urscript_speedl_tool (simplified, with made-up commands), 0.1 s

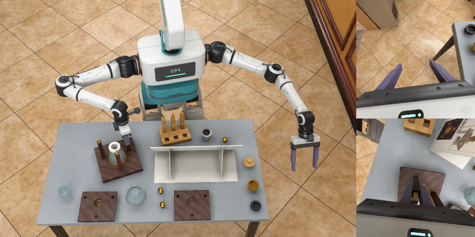R -295 1544 1068, 0 100 0, 35 0 -94, 19. L 585 1584 929, 7 86 -50, -99 0 -14, 96. Base. Camera 1655, -2 79 62, 100 2 0

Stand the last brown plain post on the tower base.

right: speedl(in_tool([0.000, 0.000, 0.000, 0.00, 0.00, 0.00]), a=5)
right: rq_move(191)
left: speedl(in_tool([0.000, 0.000, 0.000, 0.00, 0.00, 0.00]), a=5)
left: rq_move(64)
set_base([0.000, 0.000, 0.00])
